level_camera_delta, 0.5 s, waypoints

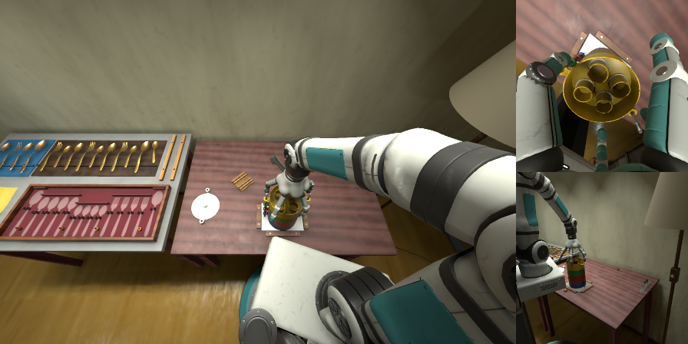R 111 629 301, 1 100 0, 95 -1 -31, 141, tips 0 -80 147, 99 -32 140, 46 63 147, -46 62 147, -100 -33 139. Base. Camera 847, 0 84 54, 100 0 0

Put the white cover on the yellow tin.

R499497501500500500499t500502500i513496490m500500500r499501500l488496491
